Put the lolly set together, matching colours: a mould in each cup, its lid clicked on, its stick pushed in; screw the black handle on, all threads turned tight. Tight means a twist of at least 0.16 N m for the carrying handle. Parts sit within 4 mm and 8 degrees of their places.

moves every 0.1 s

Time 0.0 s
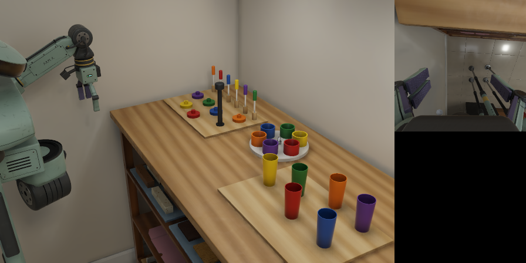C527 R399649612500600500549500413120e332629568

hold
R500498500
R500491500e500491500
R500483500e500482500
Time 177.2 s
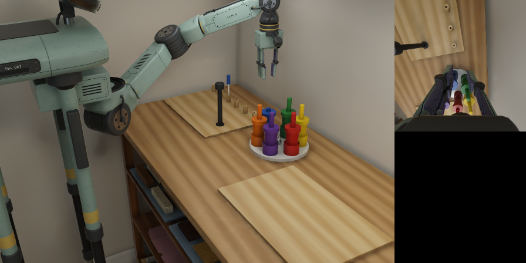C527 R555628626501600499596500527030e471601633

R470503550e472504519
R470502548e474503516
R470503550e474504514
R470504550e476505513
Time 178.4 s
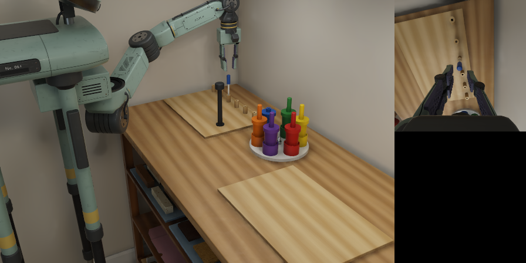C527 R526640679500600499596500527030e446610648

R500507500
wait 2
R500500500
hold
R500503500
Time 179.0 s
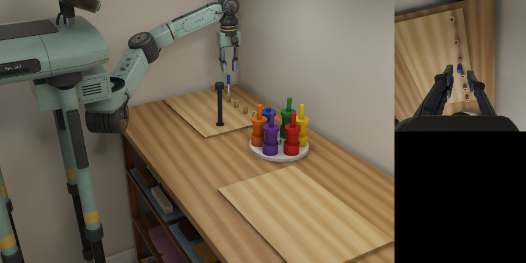C527 R526642679500600499596500527030e446611649

R500514500
R499527501e492510505
R499530501
R499524500
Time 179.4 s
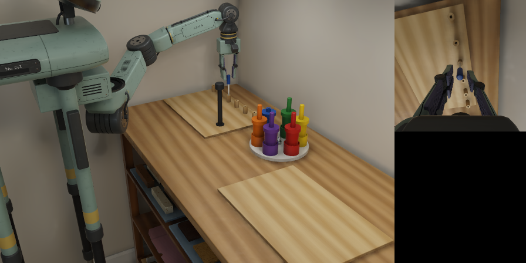C527 R525650679500600500596500527030e443614651

R500513499501500500500
hold
hold
R500500500499500500479
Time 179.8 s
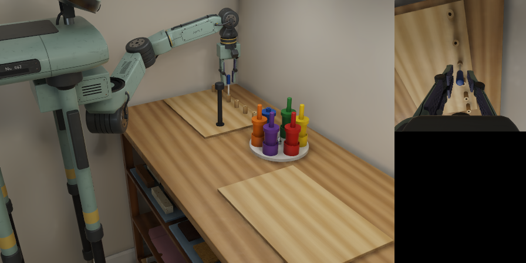C527 R525654679500600501596500527030e442616651

hold
R500500500500500500500
hold
hold
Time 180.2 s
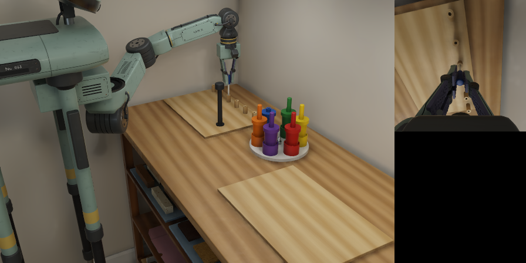C527 R525654679500600500596500527013e442616651

hold
hold
hold
R500484500
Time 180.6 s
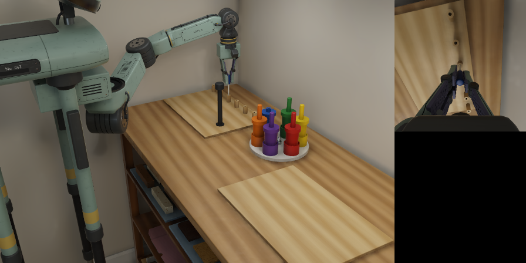C527 R525654679500600500596500527013e442616651

R501468499
R503458494
R506459486e511477490
R511467473e510479490
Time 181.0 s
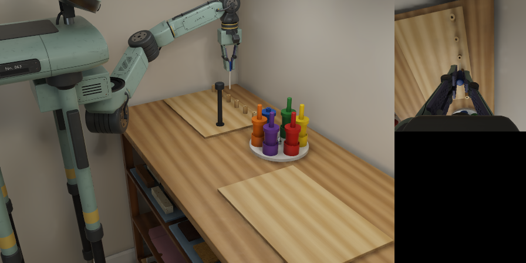C527 R527637675500600500596500527013e446609648

R516475459e510484491
R520482450e512489492
R521486448e514491493
R521490447e515491492
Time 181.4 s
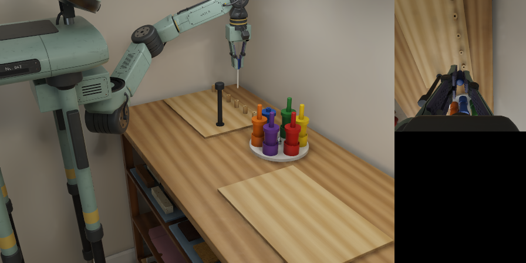C527 R534630654500600501596500527013e450603645

R522490446
R522490447
R522490447
R521490447e523490485
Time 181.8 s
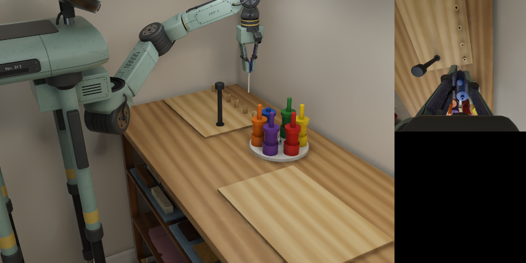C527 R542626632500600500596500527013e458600640

R521490446e524489483
R521490446e525490481
R522490447e527492479
R521491449e527492478
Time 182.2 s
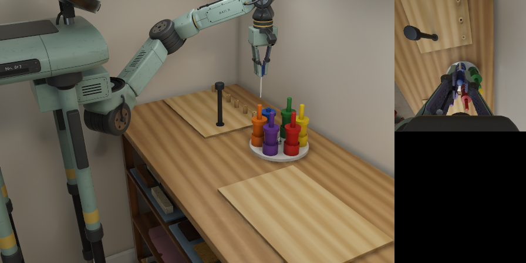C527 R550622609500600500596500527013e469596631

R518494455e523494480
R513500469
R508507482
R503509494
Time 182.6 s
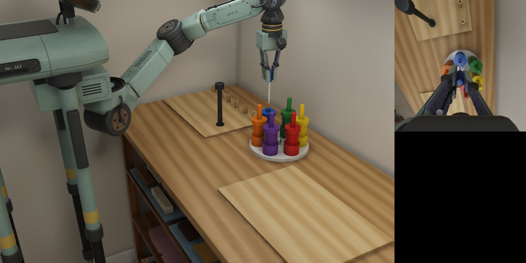C527 R555622598500600501596500527013e476595625

R500506499
hold
hold
hold
R500506500
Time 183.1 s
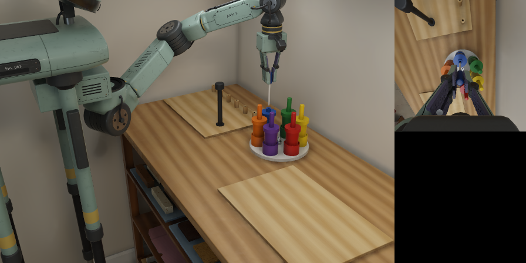C527 R554624598500600500596500527013e475596626

R500511500
R500515500
R500518500
R500525501
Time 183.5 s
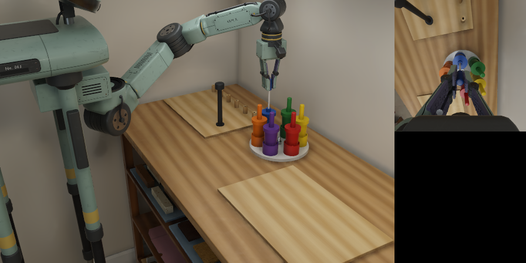C527 R554630597500600500596500527013e475599628

R500532501e497512510
R500535500e496513510
R500532499e498513509
R500524500e499511507
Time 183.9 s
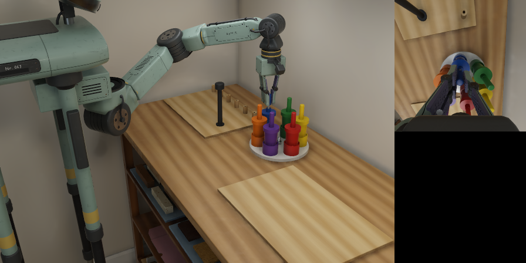C527 R554644598500600500596500527013e474604632

R500515500
R499508500
R500503500
hold
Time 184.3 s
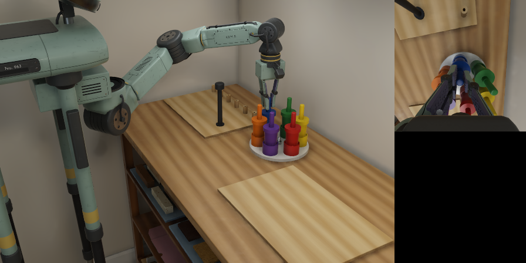C527 R554646598500600500596500527013e474606633

hold
R500502500500500500513
hold
hold
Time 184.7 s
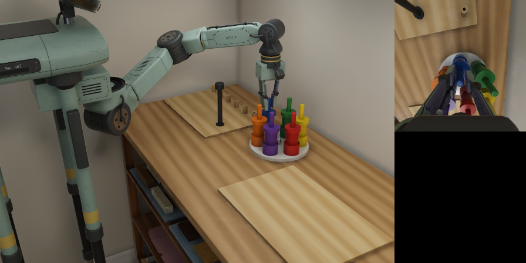C527 R554647598500600500596500527024e474606633

hold
R500497500500500500522
R500484500
R499469500
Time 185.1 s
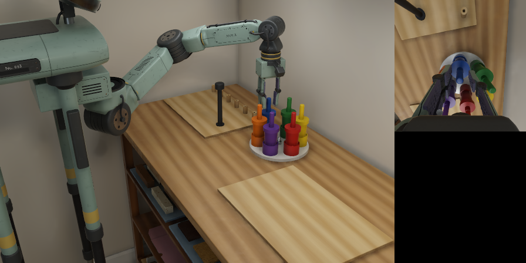C527 R554643598500600500596500527040e474605633

R495460502
R490461506500499500500e493481494
R477469515500498500500e479483504
R464477523500497501500e466488513
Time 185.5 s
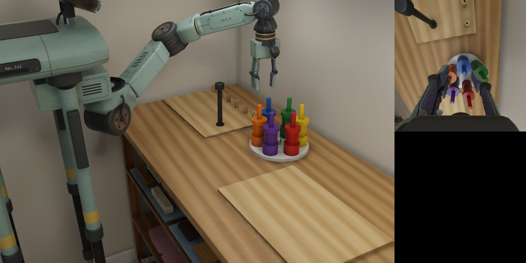C527 R548628602500600500596500529048e470598632

R455486528500496501500e457494520
R452492530500496500500e453497521
R450495531500495500500
R451497531500495501500
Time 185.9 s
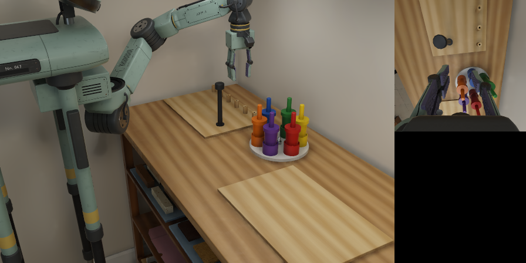C527 R529624615501600500594499535048e451597641

R454500528499496501500
R458505526500497501500
R470511518500498501500
R485515510e482507505
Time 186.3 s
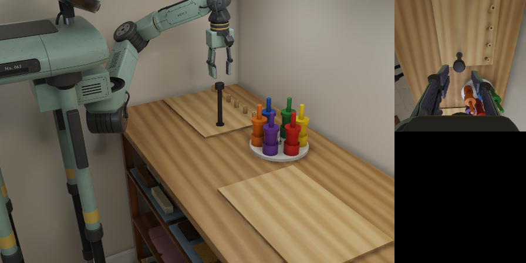C527 R514627624501600500592499538048e435600647

R496513503
R499508501500499501500
hold
hold
